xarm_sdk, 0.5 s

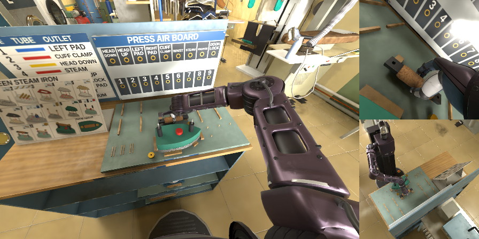R 582 -23 43, 0 0 -100, 99 12 0, 27, tips 12 19 104, 20 58 105, 6 59 105, -8 34 53, -18 33 48. Base. Head -6 47. Camera 131 -10 521, 68 -7 -73, -10 -99 0
arm.set_servo_cartesian([582.5, -23.5, 43.3, -179.9, 0.0, 96.7])
arm.set_gripper_position(287)
arm.move_thumb(12.4, 19.0, 104.0)
arm.move_index(20.4, 58.5, 105.5)
arm.move_middle(5.5, 59.2, 104.7)
arm.move_ring(-8.5, 34.0, 52.9)
arm.move_little(-17.6, 32.9, 47.9)
base.move(0.0, 0.0, 0.0)
head.move(-6.0, 47.1)

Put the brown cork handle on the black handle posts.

arm.set_servo_cartesian([549.3, -25.0, 114.0, -179.9, -0.1, 96.4])
arm.set_gripper_position(130)
arm.move_thumb(14.7, 40.7, 97.6)
arm.move_index(19.0, 46.4, 102.5)
arm.move_middle(5.2, 49.6, 101.7)
arm.move_ring(-8.4, 33.9, 49.5)
arm.move_little(-17.5, 32.9, 45.0)
base.move(0.2, -0.2, 0.0)
